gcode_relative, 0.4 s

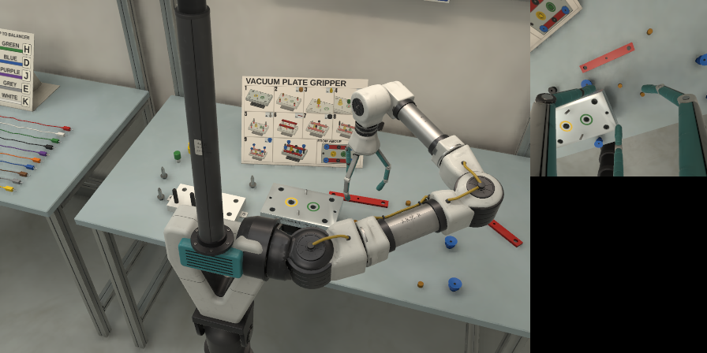R 481 -258 162, 0 0 -100, -79 -62 1, 101, tips 0 -57 200, 49 28 200, -49 28 200. Base. Camera -656 -327 1246, 70 22 -68, 28 -96 -2

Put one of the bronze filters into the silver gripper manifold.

G91 G1 X-0.2 Y0.1 Z-26.1 A0.3 B-0.3 C0.0 S64.6
M100 (thumb) 0.0 16.2 0.0
M100 (index) -12.8 -7.6 0.0
M100 (middle) 12.6 -7.5 0.0
